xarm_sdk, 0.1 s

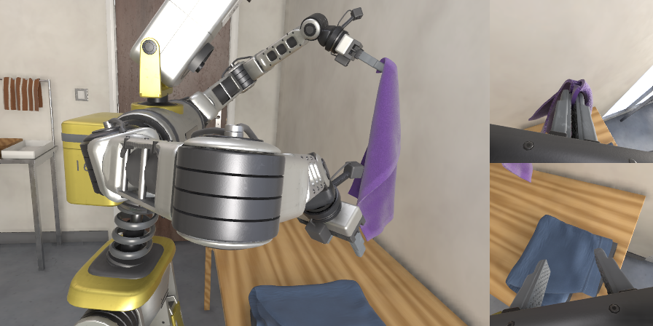R 420 -81 1057, 45 50 -74, 75 -67 0, 60. L 548 278 1391, 85 -24 -47, -28 -96 0, 4. Base. Camera 263 -737 1363, -5 97 -24, 100 7 5
right.set_servo_cartesian([420.4, -81.2, 1056.8, 179.7, -42.0, 48.4])
right.set_gripper_position(461)
left.set_servo_cartesian([548.4, 277.9, 1391.3, -179.6, -61.9, -16.6])
left.set_gripper_position(29)
base.move(0.0, 0.0, 0.0)

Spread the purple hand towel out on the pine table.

right.set_servo_cartesian([420.5, -81.1, 1056.7, 179.7, -42.0, 48.4])
left.set_servo_cartesian([548.7, 278.1, 1391.2, -179.6, -62.0, -16.5])
left.set_gripper_position(9)
base.move(-0.4, 0.0, 1.3)
